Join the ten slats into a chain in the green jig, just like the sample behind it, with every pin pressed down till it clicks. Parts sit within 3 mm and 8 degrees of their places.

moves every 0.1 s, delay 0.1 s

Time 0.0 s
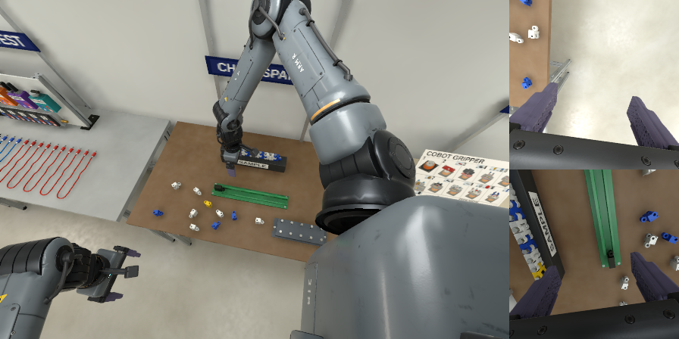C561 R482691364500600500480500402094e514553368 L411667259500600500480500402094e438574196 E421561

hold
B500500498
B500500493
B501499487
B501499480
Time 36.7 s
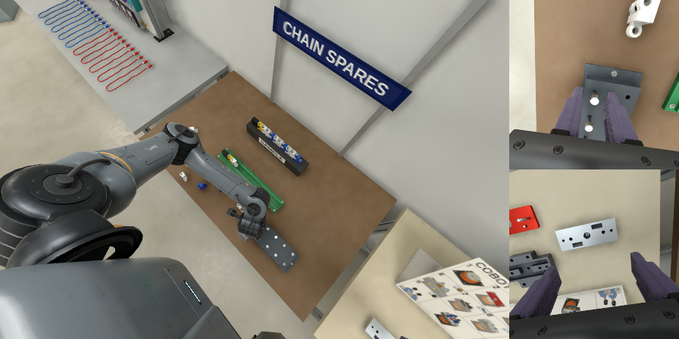C569 R617688180500600500431500573094e602550151 L498721270500600500571500570030e447629320 E547569

L499500500
hold
hold
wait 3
L500492500
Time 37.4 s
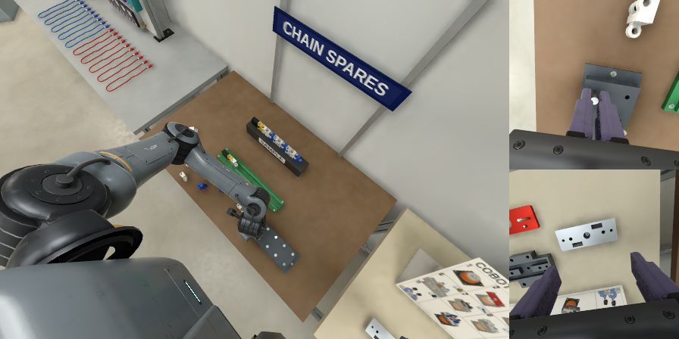C569 R617688180500600500431500573094e602550151 L498721271500600500571500570010e447629320 E547569

L500482500
L500473501e506491508
L499469505e512482515
L496475516e508473522
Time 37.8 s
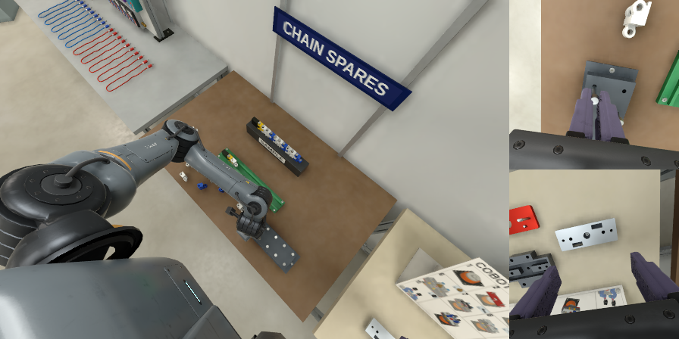C569 R617688180500600500431500573094e602550151 L498714271500600500571500570010e448627322 E547569

L491486529e493472524
L487494545
L484499556
L482500563
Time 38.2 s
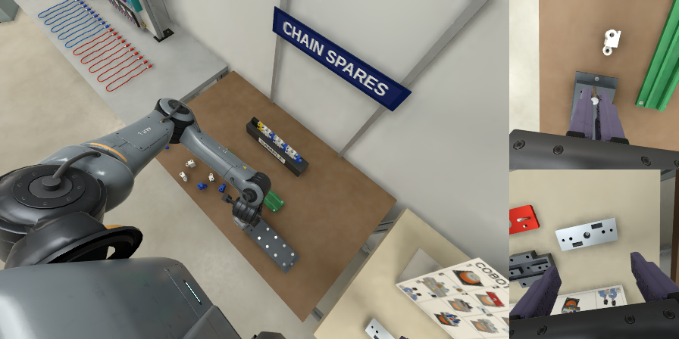C569 R617688180500600500431500573094e602550151 L495707283500600500571500570010e444615332 E547569

L481500564
L482500564
L482500565
L482500565
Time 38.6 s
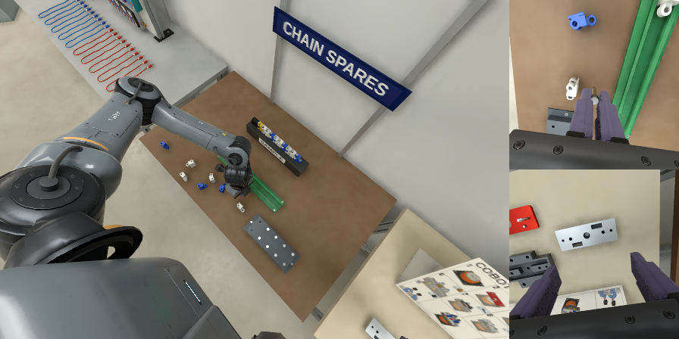C569 R617688180500600500431500573094e602550151 L486707310500600500571500570010e426604338 E547569

L481501563
L483502558
L486502550
L490502535
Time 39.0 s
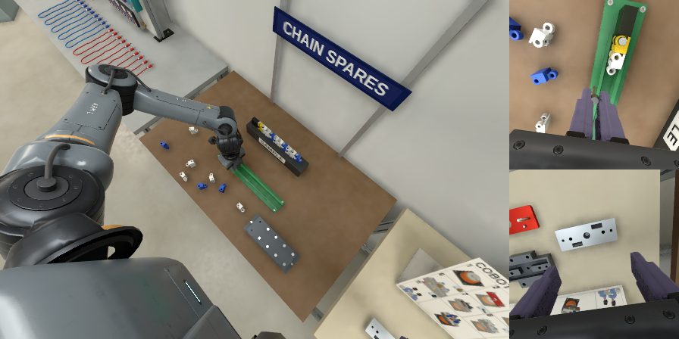C569 R617688180500600500431500573094e602550151 L478708338500600500571500570010e417597339 E547569

L494502520
L498501508
hold
hold
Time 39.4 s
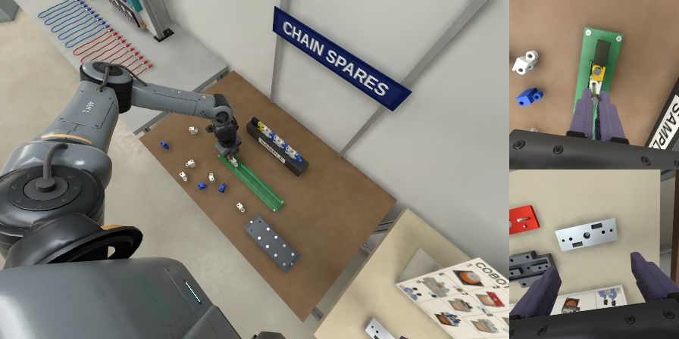C569 R617688180500600500431500573094e602550151 L475708348500600500571500570010e416596339 E547569

hold
L500504499499500500500
L500507499
L500509499
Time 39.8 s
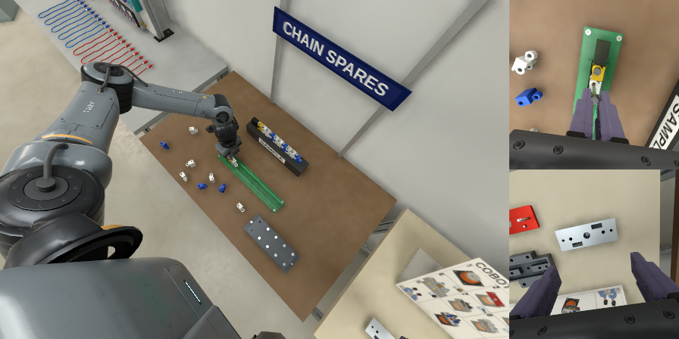C569 R617688180500600500431500573094e602550151 L475709348500600499571501570010e416596339 E547569

L500509500
L500509500
L500509500
L500509500
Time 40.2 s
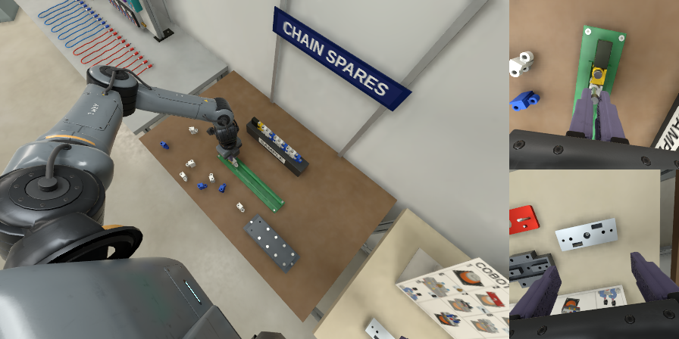C569 R617688180500600500431500573094e602550151 L475713348500600499571501570010e417598339 E547569

L500507499499500500510
L500505499
hold
hold
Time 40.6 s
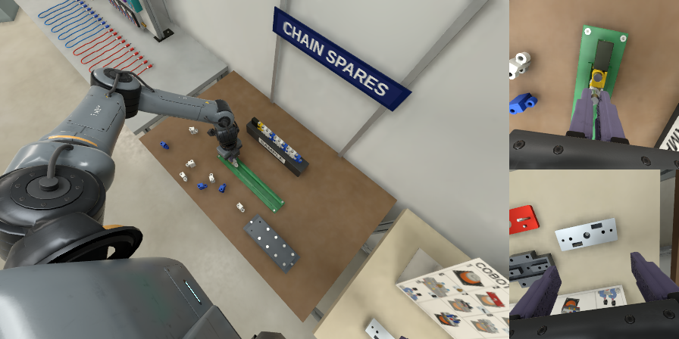C569 R617688180500600500431500573094e602550151 L475716348500600498571501570017e418600338 E547569

hold
hold
L500494500501500500500
L500490500501500500479
L500493501501500500500
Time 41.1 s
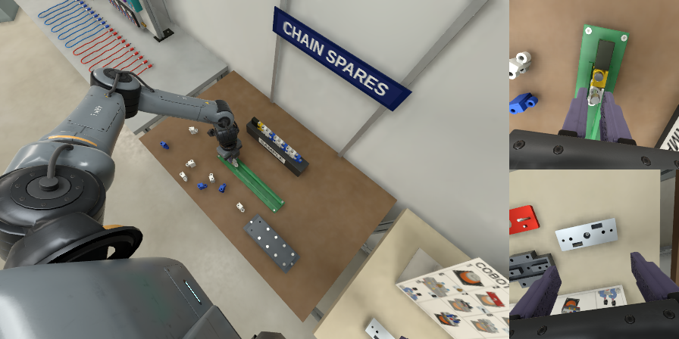C569 R617688180500600500431500573094e602550151 L475715348500600499571501570020e418599338 E547569

L500498500
hold
hold
hold
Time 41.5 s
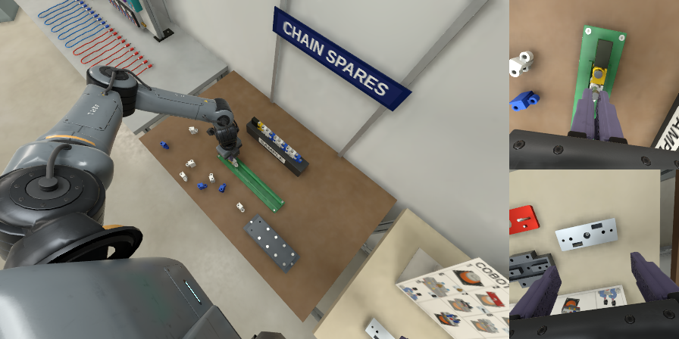C569 R617688180500600500431500573094e602550151 L475713348500600500571500570001e417599339 E547569

hold
hold
L500505500
L500510500
L500511499
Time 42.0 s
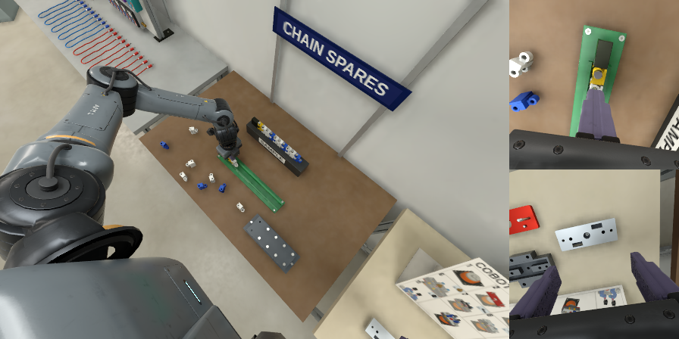C569 R617688180500600500431500573094e602550151 L475714348500600500571500570000e417599338 E547569

L499514499
L499515499
L500512500
L500508500
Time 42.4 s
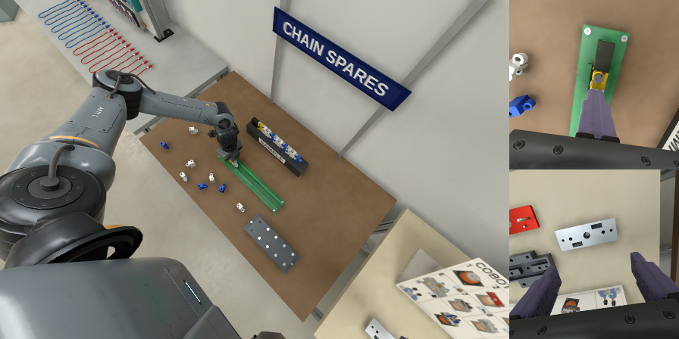C569 R617688180500600500431500573094e602550151 L475718348500600499571500570000e419601338 E547569

hold
hold
L499503499
L499498499501500500538
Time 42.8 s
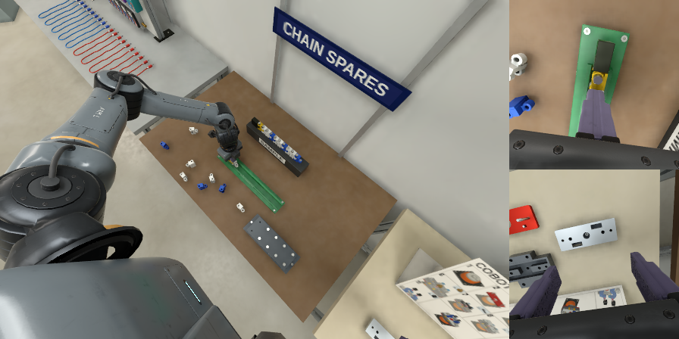C569 R617688180500600500431500573094e602550151 L476718348500600499571501570000e419601338 E547569

L500495498
L501493496
L504496484500501500500
L506499469e501500500
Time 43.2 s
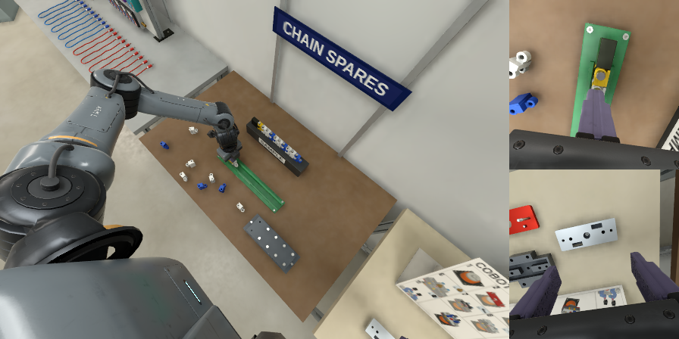C569 R617688180500600500431500573094e602550151 L476716346500600500571500570003e418600338 E547569

L509500451499502500500
L512500440500502500500
L513502433500502500500
L513503433500503500500
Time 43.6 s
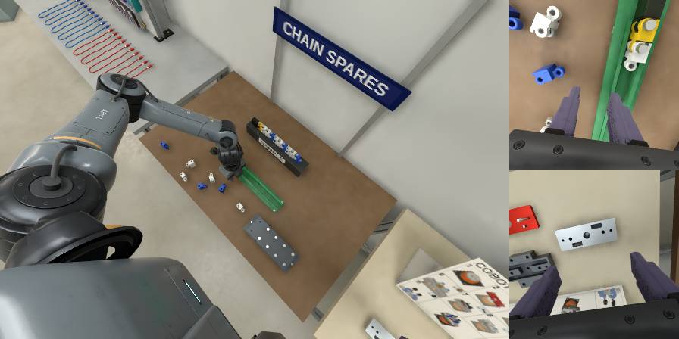C569 R617688180500600500431500573094e602550151 L480716324500600500573500568038e419603337 E547569

L511504438
L510505446500502500500e521519493
L507505463
L505504479
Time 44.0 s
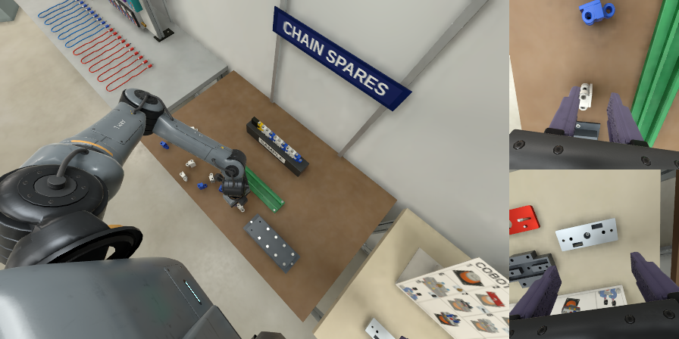C569 R617688180500600500431500573094e602550151 L485718298500600500575500566038e427612334 E547569

L501502491
hold
hold
hold
L500506501499497500500
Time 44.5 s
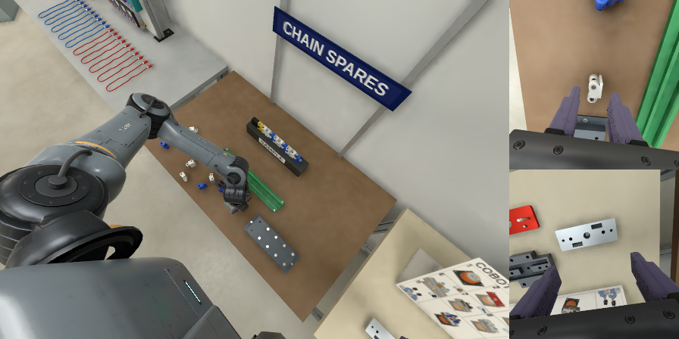C569 R617688180500600500431500573094e602550151 L485718295500600500575500566038e430614333 E547569

L500511501499494500500
L500512500500495500500
L500511500
L499509500
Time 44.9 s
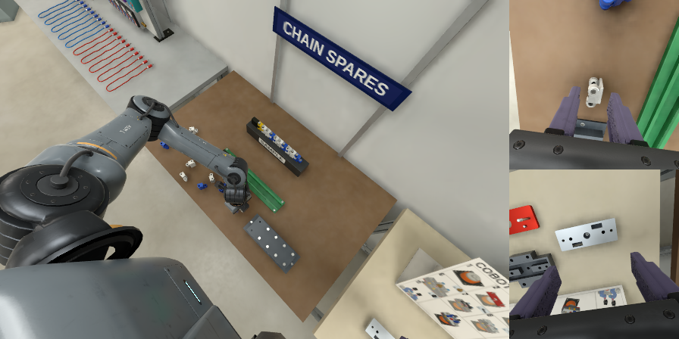C569 R617688180500600500431500573094e602550151 L486722295500600500571501570038e430616332 E547569

L499506500
L500503500
hold
hold
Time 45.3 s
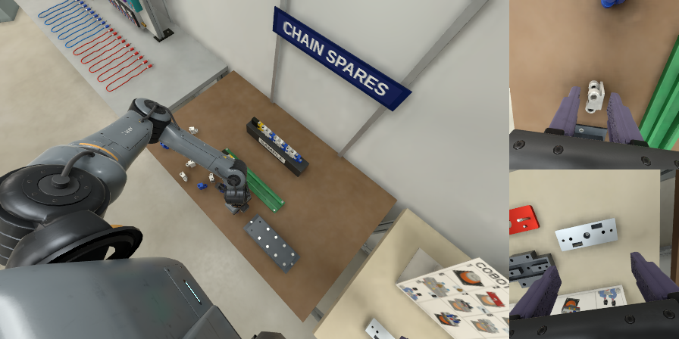C569 R617688180500600500431500573094e602550151 L485725295500600500571500570038e430617331 E547569

L500500500500500500462
hold
hold
hold
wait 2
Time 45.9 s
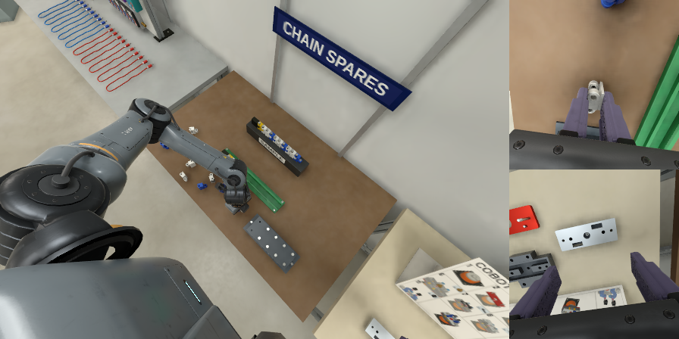C569 R617688180500600500431500573094e602550151 L485725295500600500571500570019e430617331 E547569

hold
hold
L500492501
L500484504
L501481515
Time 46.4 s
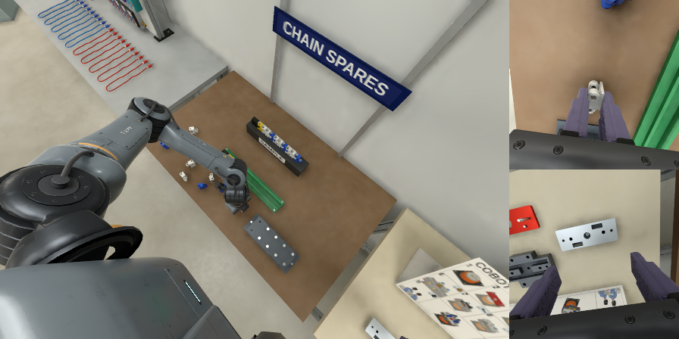C569 R617688180500600500431500573094e602550151 L485722295500600500571500570018e430616331 E547569

L501482525
L501488539
L501496549
L501500554
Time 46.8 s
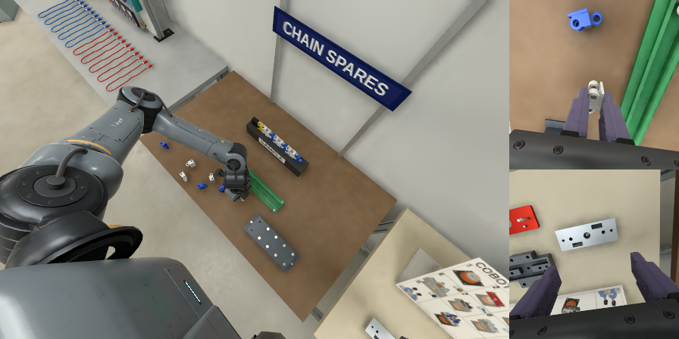C569 R617688180500600500431500573094e602550151 L486716309500600500571501570018e427610335 E547569

L502501554
L502501551
L501502544e503491505
L500502530
